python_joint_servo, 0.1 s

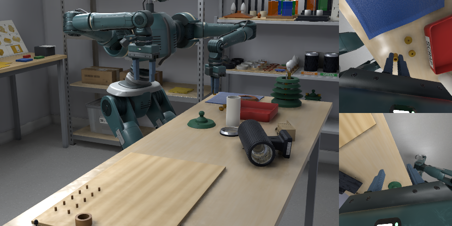R joints 131 67 -124 94 -75 94 103, 444 -408 988, 0 0 -100, -99 -17 0, 61. L joints 91 45 -102 131 83 -81 -19, 321 139 832, 0 0 -100, 96 -27 0, 13. Torso joints 315. Base. Camera 1691 -1503 1311, -69 67 -27, 70 71 -1
right.servo_j([2.294, 1.163, -2.168, 1.640, -1.302, 1.635, 1.806])
right.gripper.move(0.061)
left.servo_j([1.594, 0.779, -1.785, 2.281, 1.457, -1.411, -0.332])
left.gripper.move(0.013)
torso.move(0.315)
base.move(0.000, 0.000, 0.000)

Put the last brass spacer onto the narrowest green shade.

left.servo_j([1.714, 0.804, -1.704, 2.294, 1.629, -1.484, -0.291])
left.gripper.move(0.000)
